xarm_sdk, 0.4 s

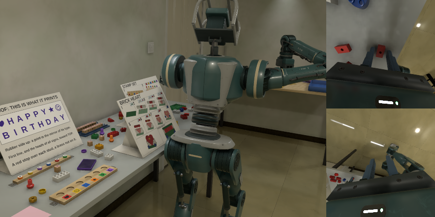R 339 -300 345, 1 1 -100, -88 -48 -1, 31. L 552 218 20, -1 1 -100, -5 -100 -1, 34. Base. Camera -1436 -425 633, 87 41 -27, 43 -90 2
right.set_servo_cartesian([339.1, -300.4, 344.7, -179.3, 0.2, -61.2])
right.set_gripper_position(239)
left.set_servo_cartesian([552.2, 217.5, 20.2, -179.5, 0.5, -3.1])
left.set_gripper_position(263)
base.move(0.0, 0.0, 0.0)

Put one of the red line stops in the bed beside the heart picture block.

right.set_servo_cartesian([338.9, -300.6, 344.6, -179.3, 0.2, -61.2])
left.set_servo_cartesian([552.2, 217.7, 20.0, -179.5, 0.6, -2.6])
left.set_gripper_position(78)
